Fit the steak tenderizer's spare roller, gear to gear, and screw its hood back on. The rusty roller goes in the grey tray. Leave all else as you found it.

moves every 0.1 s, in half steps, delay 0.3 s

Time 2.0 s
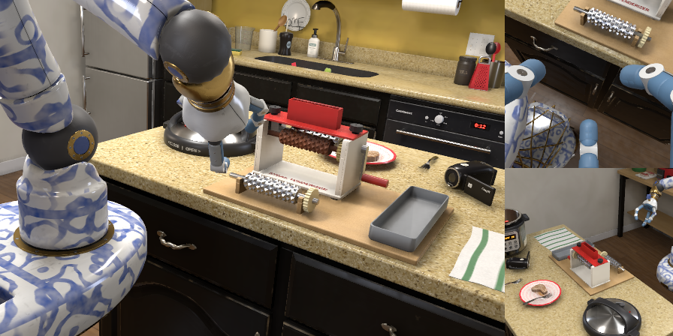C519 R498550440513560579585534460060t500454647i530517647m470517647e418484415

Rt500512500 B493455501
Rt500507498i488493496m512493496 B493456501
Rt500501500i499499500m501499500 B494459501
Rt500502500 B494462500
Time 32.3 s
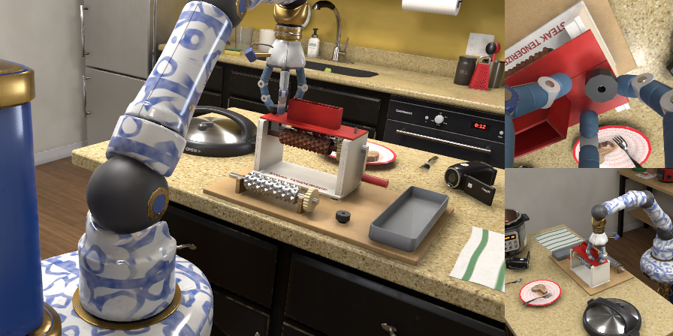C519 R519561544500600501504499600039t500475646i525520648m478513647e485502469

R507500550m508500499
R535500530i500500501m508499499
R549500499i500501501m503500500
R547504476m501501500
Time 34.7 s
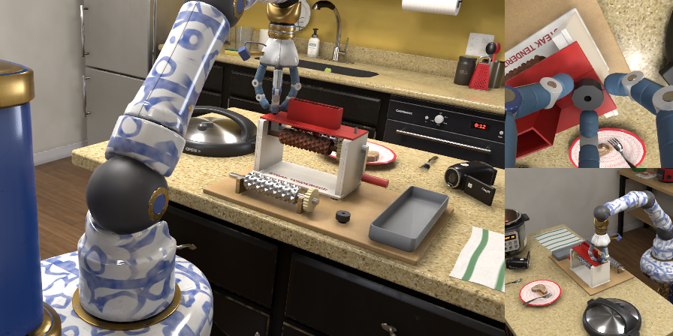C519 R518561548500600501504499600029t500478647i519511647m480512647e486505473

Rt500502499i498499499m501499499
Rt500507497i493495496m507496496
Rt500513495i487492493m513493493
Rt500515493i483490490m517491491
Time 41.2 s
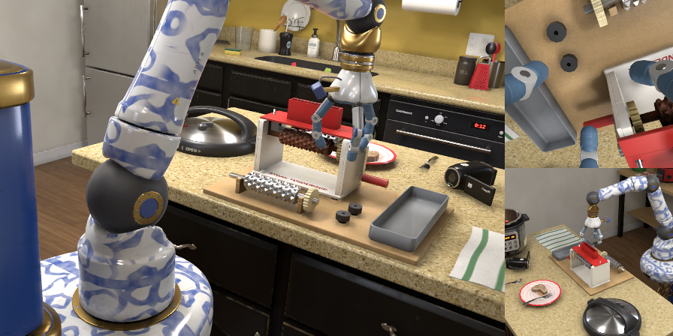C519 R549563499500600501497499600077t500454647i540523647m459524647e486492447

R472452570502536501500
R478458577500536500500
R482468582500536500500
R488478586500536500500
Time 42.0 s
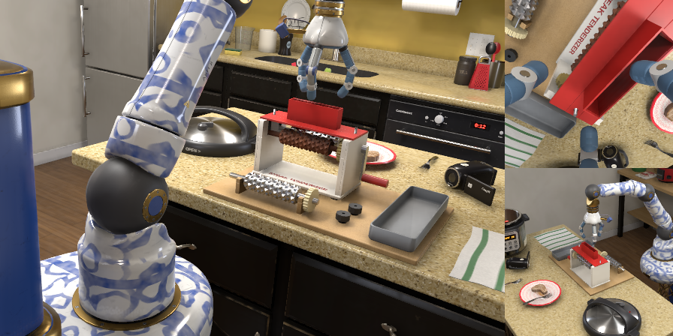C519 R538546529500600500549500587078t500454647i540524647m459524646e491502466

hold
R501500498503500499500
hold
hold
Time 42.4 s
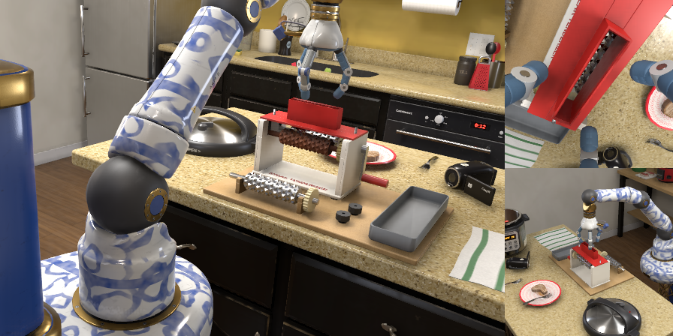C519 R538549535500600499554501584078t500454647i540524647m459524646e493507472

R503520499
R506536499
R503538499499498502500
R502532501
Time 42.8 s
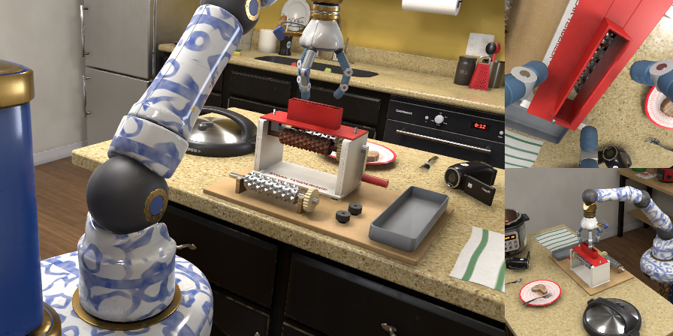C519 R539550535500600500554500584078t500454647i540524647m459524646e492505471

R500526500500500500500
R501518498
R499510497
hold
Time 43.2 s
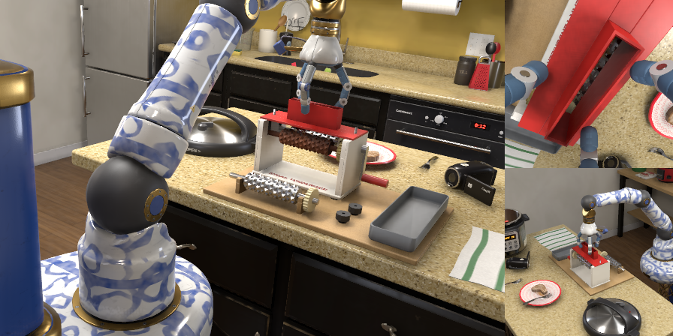C519 R539558535499600500553500585078t500454647i540524647m459524646e492505470

hold
hold
Rt500521500i485491500m515491501
Rt500515504
Rt500515504i485491500m515491500
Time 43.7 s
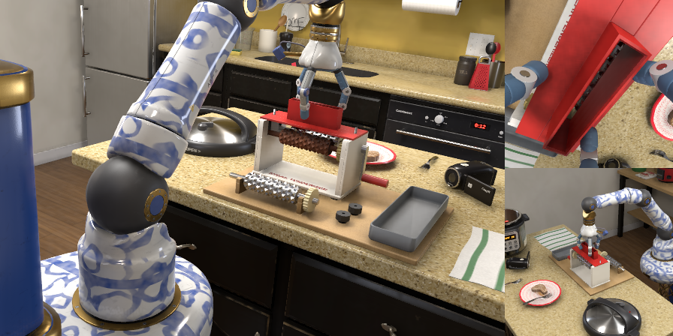C519 R539559535500600500553500585078t500454647i540524647m459524646e491505470

Rt500518501i490494499m509495499
Rt500522497i488492498m508495498
Rt500519496i486491496m510493497
R500498500t500522492i486489495m511491496
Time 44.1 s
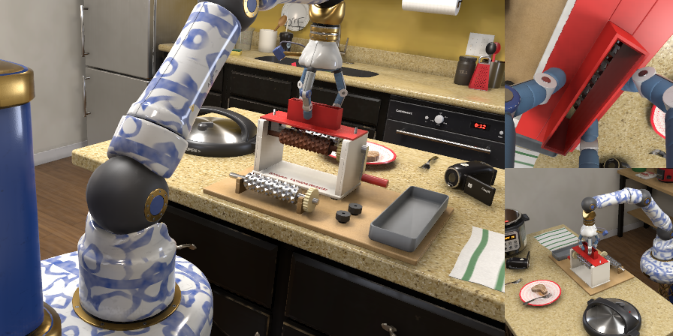C519 R539559535500600500553500585043t500473651i526516647m474516647e492505470

Rt500529487i488486494m512488495
Rt500532484i490484493m512486494
Rt500534480i493481492m512483493
hold
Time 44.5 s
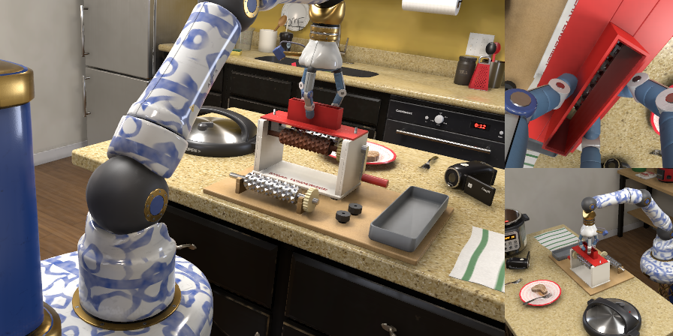C519 R539559535500600500553500585033t500482651i521517647m477517647e492505470

hold
R500484500
R500468500500500500500
R496450499
R485444497
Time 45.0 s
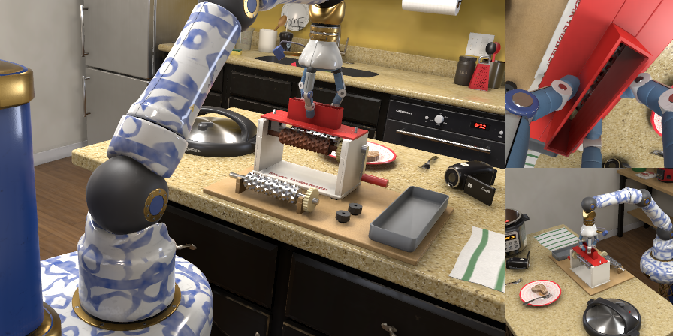C519 R539559535500600500553500585033t500483650i522518646m477517647e492505470

R451460491
R417480483t500515494i502492501m499491499
R398496483t500522490i503488501m498486498
R398506487t500529485i504484500m497482497
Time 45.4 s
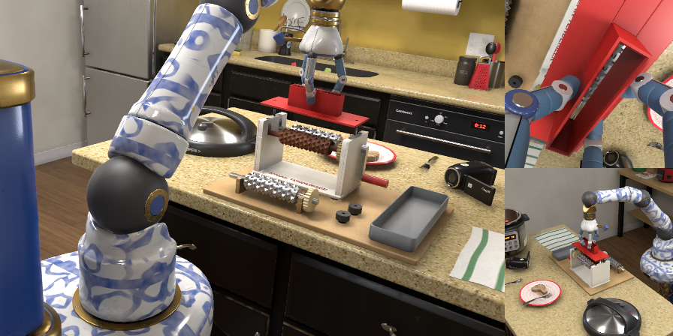C519 R537549535500600500554500584033t500484650i522518646m478519647e490503469

R397514492t500533481i503481498m500480496
R398516495t500534478i501480496m502479495
R398520502t500535477i499479495m504478494
R401524508
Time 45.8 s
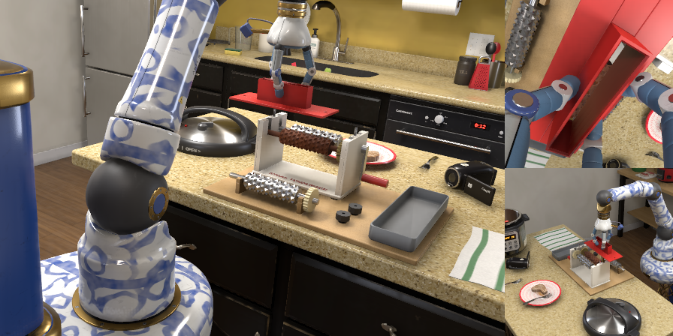C519 R516549532500600500553500585034t500484650i523518648m476518647e477494459

R403530512
R405534516
R408542523
R415550527500498500500
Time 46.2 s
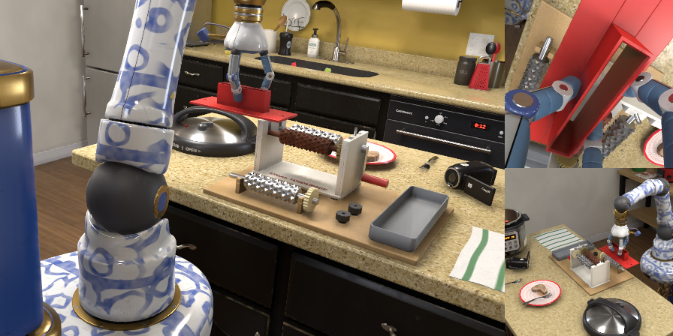C519 R494554532500600499554500584034t500484650i523518647m477519647e470491454

R424558531
R431568531
R447578529e480518537
R459584526
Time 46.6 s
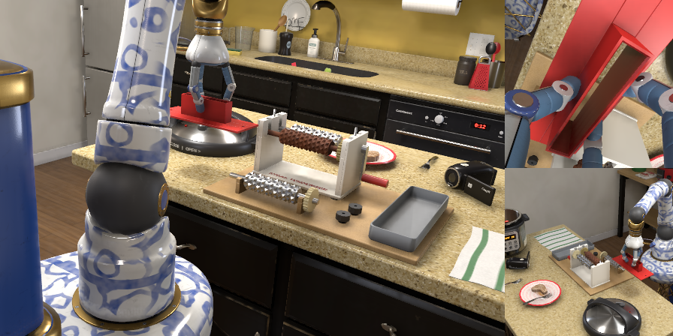C519 R475564537500600499553501585034t500484649i523518647m477519647e466492459

R473580518
R485570512
R496554507
R499538502
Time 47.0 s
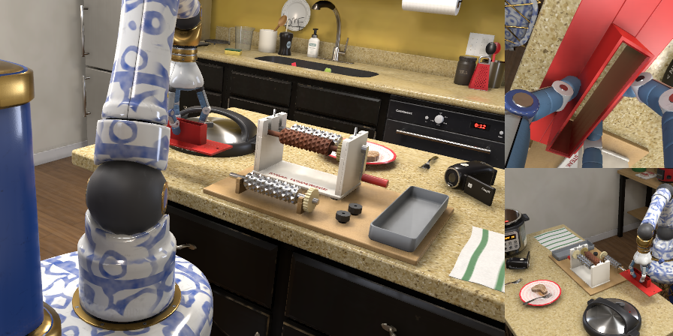C519 R464581543500600499553501585034t500484649i523518647m477519647e463497467

R500520500
hold
hold
hold
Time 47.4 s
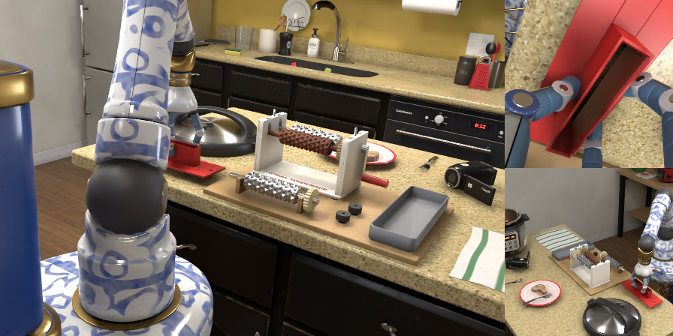C519 R462592545500600499553501585034t500484649i523518647m477519647e463499470

hold
R501500498
hold
R500502500503500499500
R500506500
R500508500
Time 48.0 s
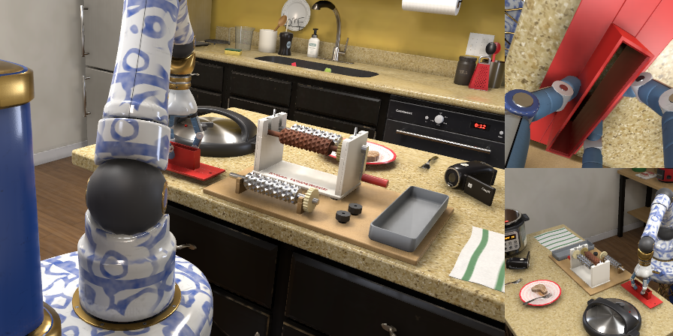C519 R463593545500600499553501585034t500484649i523518647m477519647e463499470

R500510500
R500510500
R499510497
R501508498
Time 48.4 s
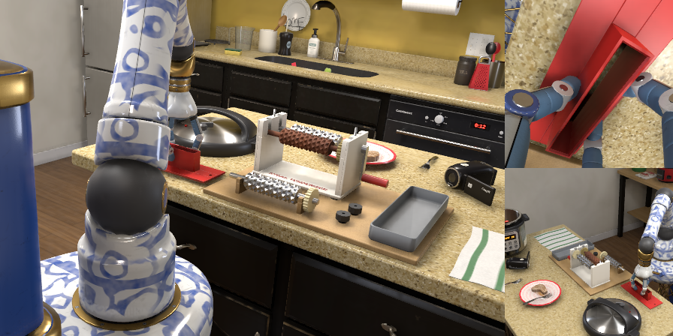C519 R463594545500600500553499585034t500484649i523518647m477519647e463499470

R500498500
hold
hold
hold
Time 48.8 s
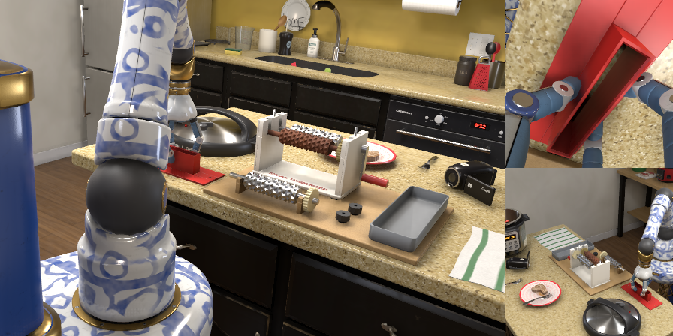C519 R463595545500600501553499585034t500484649i523519647m477519647e463499470

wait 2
Rt500484499i516509500m484509500
Rt500488496
Rt500488496i518510501m482510501
Rt500484497i517510499m483510499
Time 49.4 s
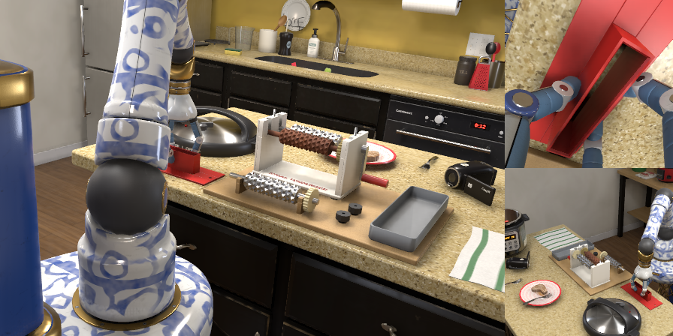C519 R462595545500600500553499585034t500484649i523519647m477519647e463499470

Rt500489500i507502499m493502499
Rt500494502i502498499m498497500
Rt500501502i498495500m502495500
Rt500503501i498496500m502496500
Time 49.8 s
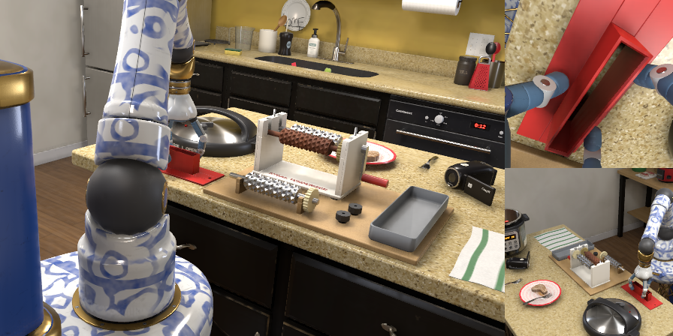C519 R462595545500600500553499585076t500467645i543529647m457530647e463499470

hold
Rm501499500
hold
hold
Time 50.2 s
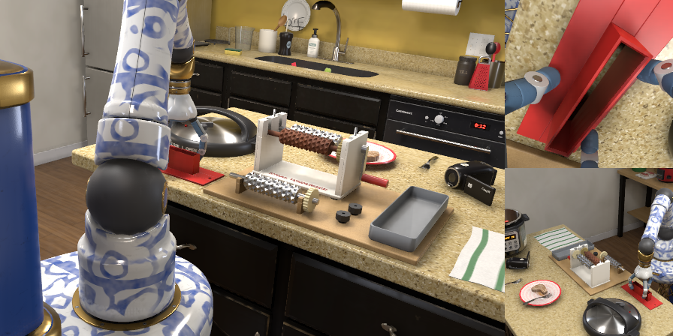C519 R462595545500600500553499585072t500466647i542525647m457525646e463499470

R501462498504500498500t500490500i496497500m504497500
R502424497508500496500
R518406488514500490500
R537410481518500488500m502499500
R558420474522500486500
R574434468523502487500
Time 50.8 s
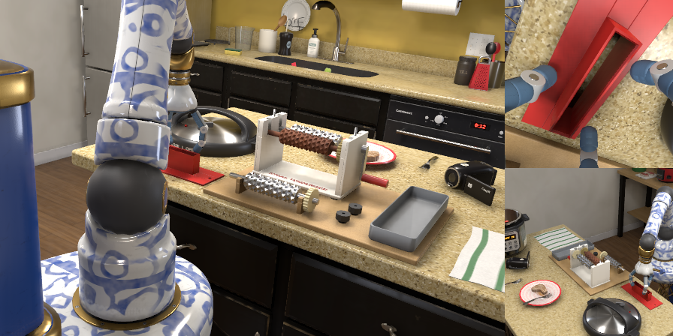C519 R463585544503600505553495585073t500457647i539523647m461523647e462494462

R584450464523502487500
R590460462523500484500
R593470461523500484500
R596476461522500486500
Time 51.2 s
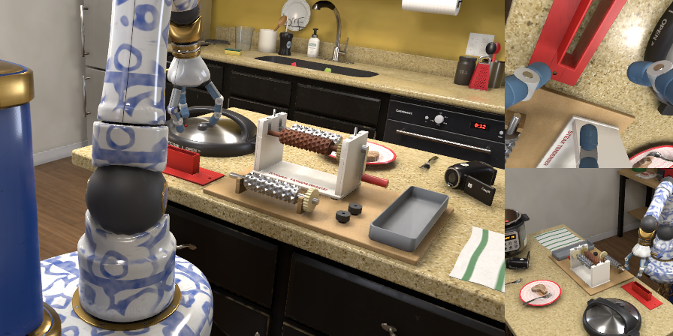C519 R477569539513597521552475582073t500456647i539522647m462522647e464488444

R596482461522500486500
R598488462523500484500
R598492464523500484500
R597498466522502486500
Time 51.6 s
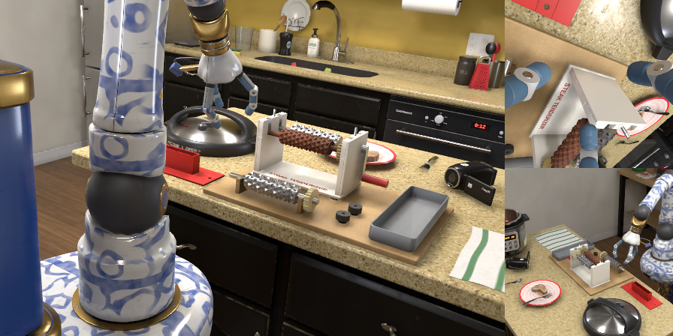C519 R497563531523590537548457576072t500456647i539522647m462522647e464485430

R594504474522502486500
R587512481519500486500
R569518493513500492500
R548522503508500496500
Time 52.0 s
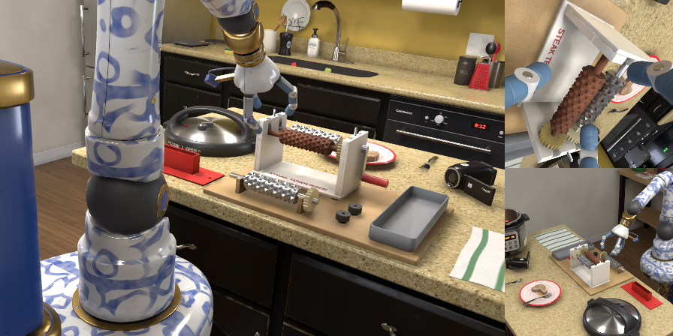C519 R518561524532580551543439567072t500456647i539522647m462522647e465485422

R524514507
hold
hold
R500500500
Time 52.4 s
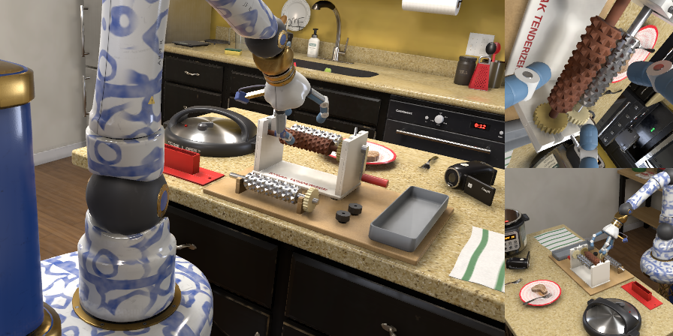C519 R532565523536573558539432562072t500456647i539522647m462522647e467485426

R502504501
R511518509
R519530518
R520534521498500499500
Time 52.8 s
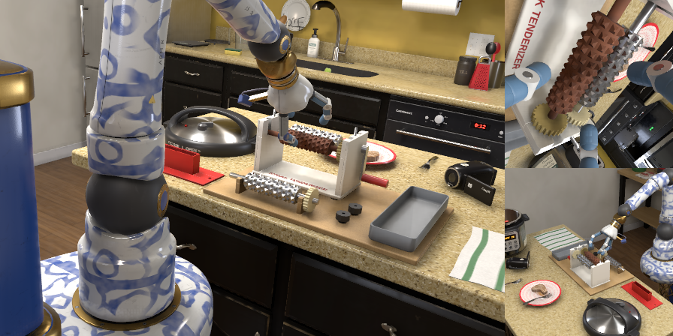C519 R532565523536573558539432561072t500456647i539522647m462522647e467485426

R516528520
R511520517
R507516512
R504508505
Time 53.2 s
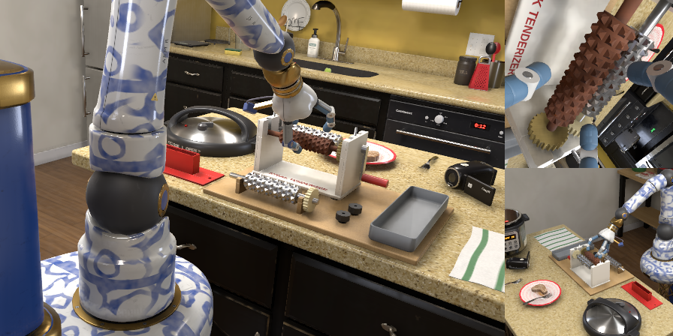C519 R536571527537573557539432562072t500456647i539522647m462522647e469486435

R502502501
hold
hold
Rt500522500i486492501m514492501
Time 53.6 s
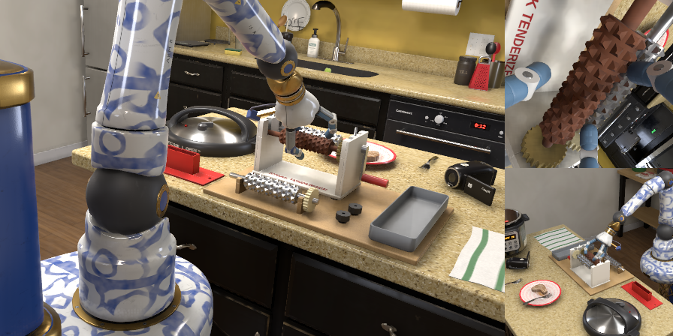C519 R537574529537573557539432562072t500456647i539522647m462522647e470487438

Rt500519502m513492501
Rt500520500i486492500m514492500
Rt500521497i485491498m515491498
Rt500524495i485489497m514490498
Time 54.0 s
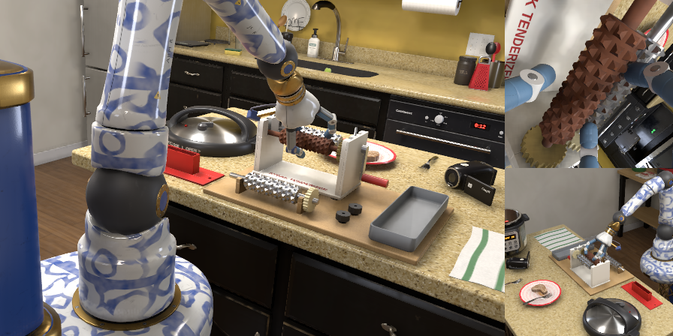C519 R537574529537573557539432562052t500469648i531518648m470518648e470487438

Rt500524495i488489498m512488498
Ri494488498m507488498
Ri496488498m505488498
Ri498488498m504488498
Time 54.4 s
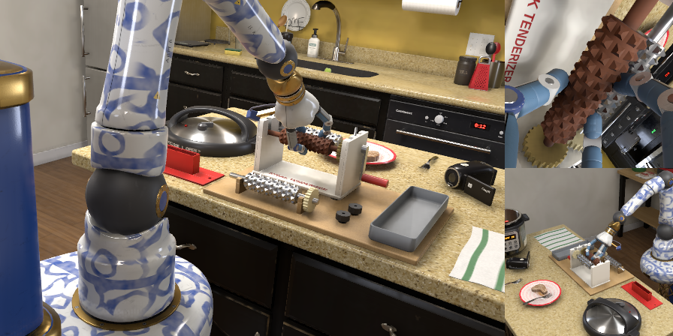C519 R537574528537573557539432562042t500472651i523519649m477518649e470486438

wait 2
R501480503500500500500
R500458500
R501430498
R504412498498498499500
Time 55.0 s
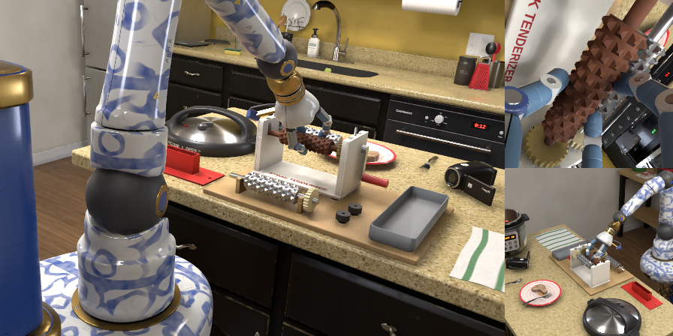C519 R536573528536574557539432562043t500471652i523518650m477517650e469486437

R513402492486482496500
R525408483476464493500
R547430466468454493500
R564460454468450493500
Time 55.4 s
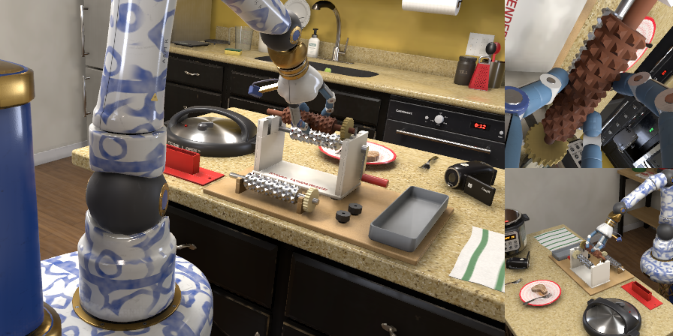C519 R537556527534576556535435567043t500471652i523518650m477518650e468485431

R575488449468450493500
R577508446468450493500
R574524446468452493500
R574534446469452492500
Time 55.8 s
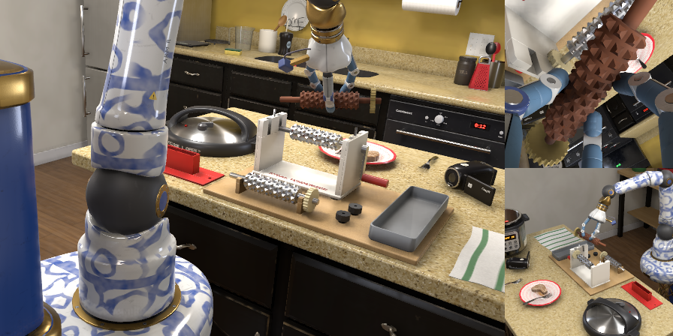C519 R549547518519586547505452587043t500471652i524518650m477518650e473487439

R570540448469452492500e557534559
R569544450467452492500e560538554
R563548456467452492500e558538543
R560552456469452492500
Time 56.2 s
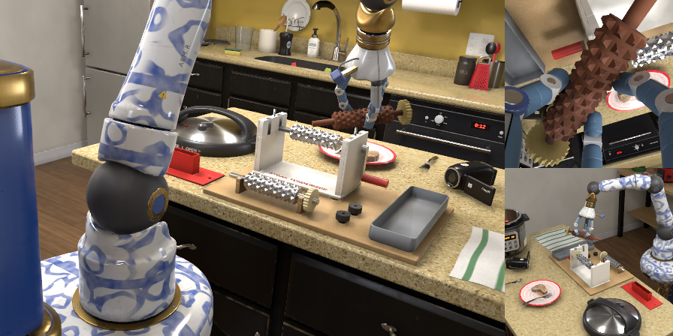C519 R564554506510595531470473591043t500472652i524518650m477518650e485493452

R557558458469450492500
R553564461467452492500
R544570467468454491500
R535570476471456493500
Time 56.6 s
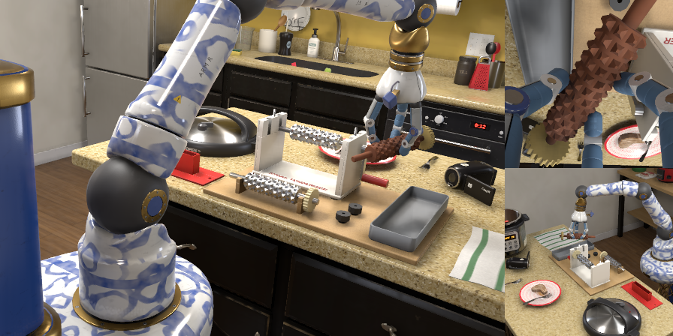C519 R577566497507599511438495578043t500472652i524519650m477519650e497501460

R519562486482470495500
R509550494491484496500
R502526497
hold
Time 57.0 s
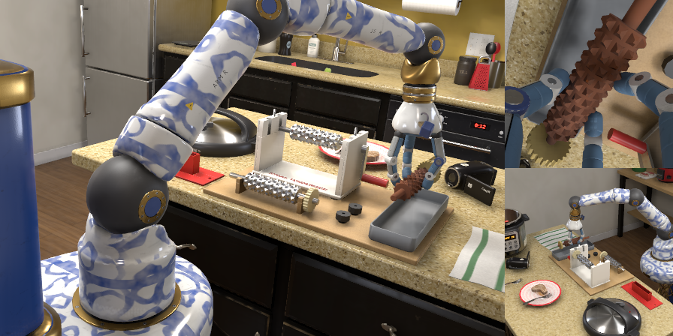C519 R585582491510599494418512555043t500472652i524519650m477519650e504508465

hold
hold
hold
hold
hold
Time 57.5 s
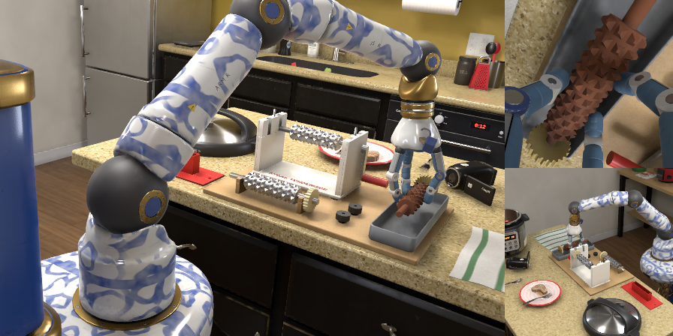C519 R586586490512599493416514553043t500472652i524519650m477519650e504509466

R498494499
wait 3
R500498500
R502498501498500499500
R502500501
R500504500
R499508497
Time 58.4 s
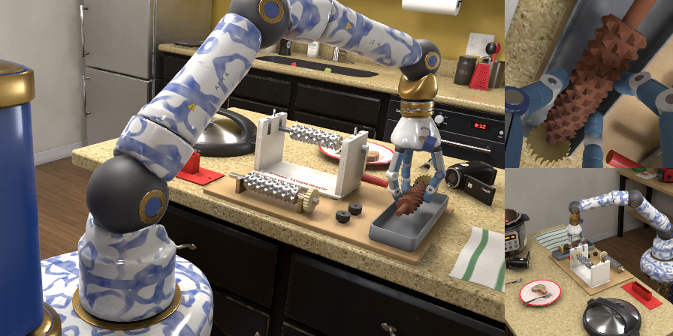C519 R586585490512599493416514553043t500472652i524519650m477519650e504509466

R500508500
R500508500
R500508500
R498508499
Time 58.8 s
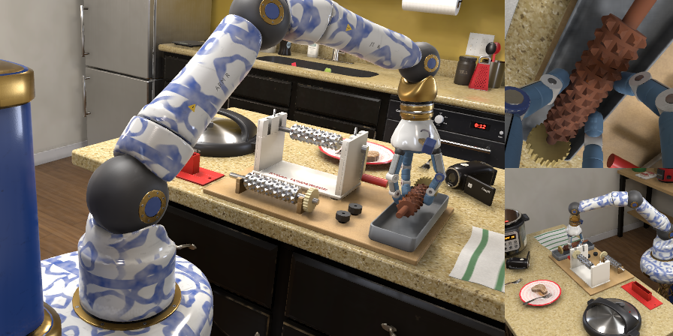C519 R586587490512599492416514553043t500472652i524519650m477519650e504509467

R498508499
R498508499
R500508500
R500508500
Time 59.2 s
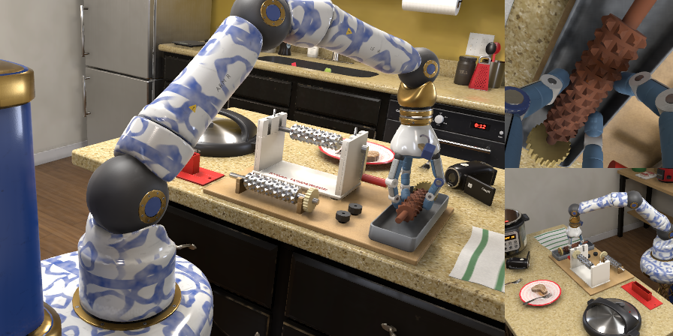C519 R586590490512599492416514553043t500472652i524519650m477519650e504510467

R500508500
R500508500e499506509
R499508502
R497506501
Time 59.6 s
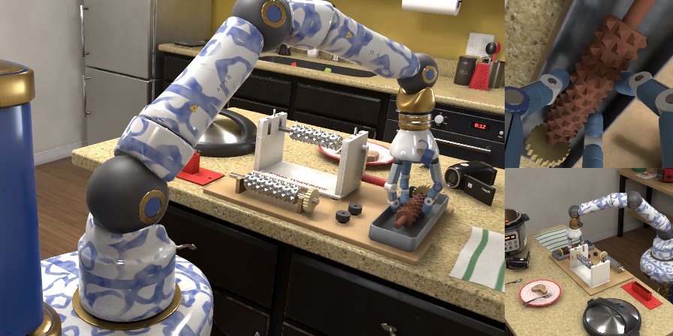C519 R586592490512599492416514553043t500472652i524519650m477519650e505510467

R500496500
R500496500
hold
hold
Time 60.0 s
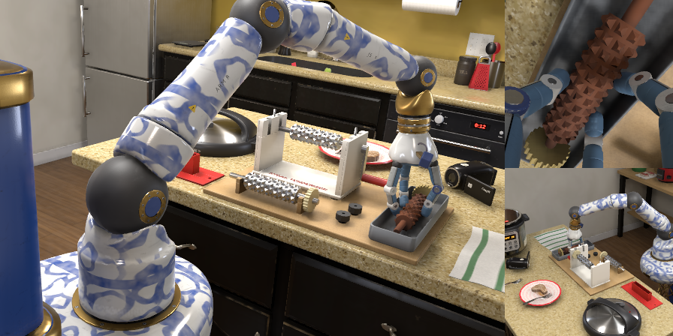C519 R586593490513599492417515553043t500472652i524519650m477519650e504511468

hold
hold
Rt500487498i509505500m489506500
Rt500485497i513508500m485509500
Rt500487496i516509500m485509500
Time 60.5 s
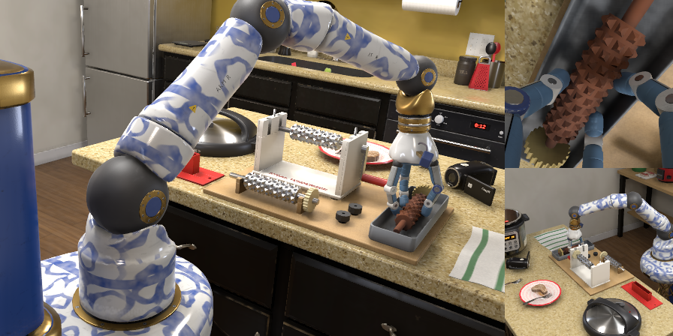C519 R586592490512599492417514553043t500472652i524519650m477519650e504511468

R500502500t500492498i508504499m491504499
R499502502t500499500i499498499m497500498
Rt500503502i492494498m502498498
Rt500507504i487492498m507497498
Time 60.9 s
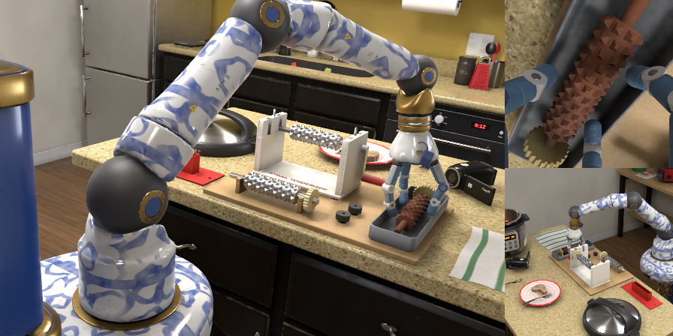C519 R586592490512599492417514553068t500461648i537525650m465525650e504511468

R500500500t500509503i492496499m511496499
R500502500t500503501i499500501m509497501
Rt500501498i504502501m500499501
Rt500499495i505502500m496501500
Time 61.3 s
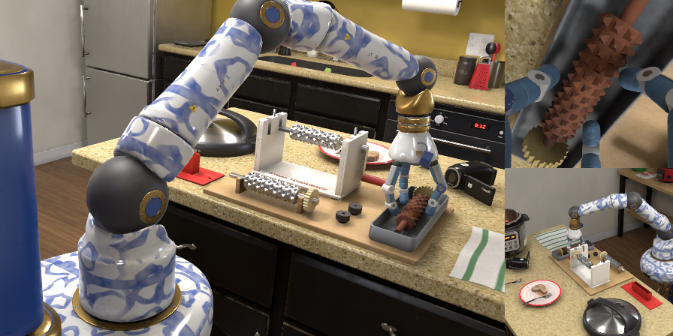C519 R586592490512599492416514553053t500466652i527518648m470521648e504511468

Rt500499497m495501500
R498492499t500505497i494494498m504494498
R497462498504508501500t500499498i498496498m501496498
R491430499511520502500t500495499i503499499m497499499
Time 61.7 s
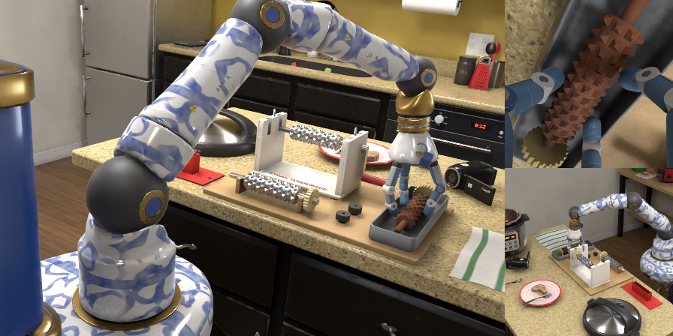C519 R586593490512599492416514553055t500467648i531520648m470521648e504511468

R473414497517536504500
R453420498523548506500t500495500
R429438498527552506500m498501500
R413458500529552507500
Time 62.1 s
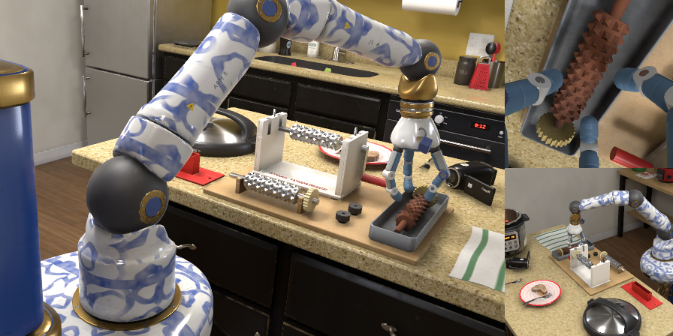C519 R583581490510599497425509565056t500464647i531518647m469518647e501506464

R403474501529554507500
R401486501529554507500
R401496501529552507500
R399502500528552509500
